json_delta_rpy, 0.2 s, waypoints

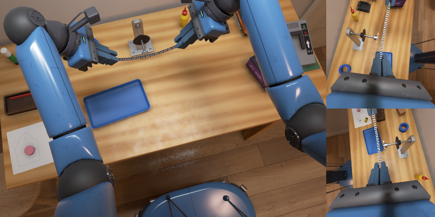R 608 -21 225, 0 57 -82, 100 0 0, 6. L 610 167 224, 0 -57 -82, -100 0 0, 6. Camera 258 114 851, 28 -7 -96, -25 -97 -1

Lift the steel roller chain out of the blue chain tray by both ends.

{"right": {"position": {"x": 0.4, "y": 0.0, "z": -0.3}, "rotation": {"roll": -0.2, "pitch": 0.0, "yaw": -0.9}, "grip": 0.00}, "left": {"position": {"x": 0.1, "y": 0.6, "z": 0.1}, "rotation": {"roll": -0.2, "pitch": -0.1, "yaw": 0.1}, "grip": 0.00}}
